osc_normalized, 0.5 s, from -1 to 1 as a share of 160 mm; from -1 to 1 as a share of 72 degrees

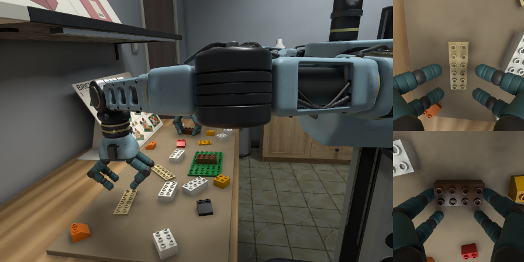R 515 -250 831, 0 0 -100, -98 20 0, 61, tips 19 -38 131, 19 39 131, -19 32 131, -19 -31 131. L 559 232 853, 0 0 -100, -99 -17 0, 38, tips 19 27 111, 19 -27 112, -19 -27 112, -19 27 112. Base. Camera 285 691 1157, 19 -93 -32, -98 -19 -4

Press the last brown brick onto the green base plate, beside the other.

[-0.012, 0.033, 0.093, 0.000, 0.000, 0.000, 0.27, -0.002, 0.324, -0.154, 0.000, -0.422, -0.290, 0.000, -0.327, -0.228, 0.000, 0.326, -0.231, 0.000, 0.000, 0.000, 0.000, 0.000, 0.000, 0.33, 0.000, 0.000, 0.000, 0.000, 0.000, 0.000, 0.000, 0.000, 0.000, 0.000, 0.000, 0.000, 0.000, 0.000, 0.000]
